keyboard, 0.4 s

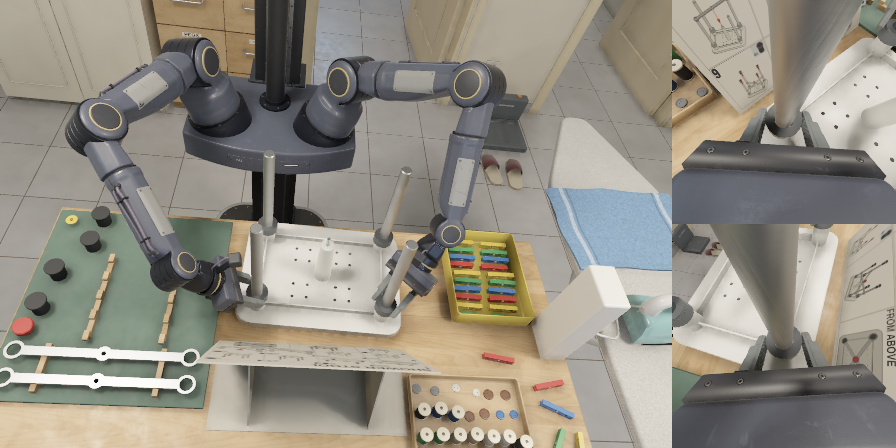R -61 982 542, 67 71 22, 32 0 -95, 49. L 243 982 532, -51 71 -49, -70 0 72, 49. Base. Camera 1061, 10 79 61, 99 -13 0

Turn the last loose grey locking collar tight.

R> d1 w1 e37 x4 L> d1 f1 e38 x3
